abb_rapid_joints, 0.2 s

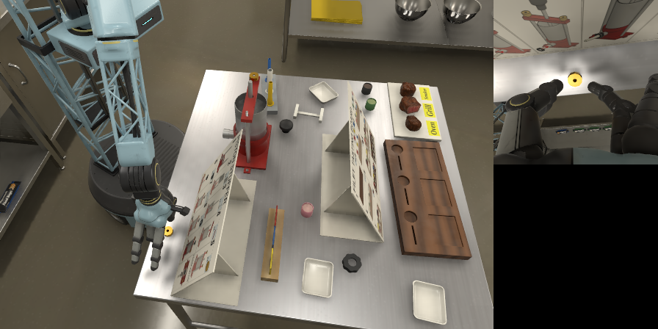R joints 21 55 -17 96 27 32 21, 640 -383 50, 0 0 -100, 25 -97 0, 45, tips 0 -36 176, 30 125 157, 0 33 178, -30 125 157. Torso joints 567. Base. Camera 1127 -638 1024, -33 48 -81, 84 54 -2
MoveAbsJ [21.0,55.4,-17.1,96.4,26.6,32.2,21.4], vmax, fine, tool0;
g_MoveTo 45.4;
Set_thumb [0.0,-35.6,175.9];
Set_index [30.3,124.7,156.9];
Set_middle [0.0,33.1,177.8];
Set_ring [-30.3,124.8,156.8];
Set_torso [566.8];
Set_base [0.0,0.0,0.0];

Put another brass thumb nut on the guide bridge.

MoveAbsJ [21.2,55.9,-16.8,96.3,26.8,31.7,21.3], vmax, fine, tool0;
g_MoveTo 45.8;
Set_thumb [0.0,-36.0,175.7];
Set_index [30.3,124.6,157.5];
Set_middle [0.0,33.3,177.9];
Set_ring [-30.3,124.2,157.3];
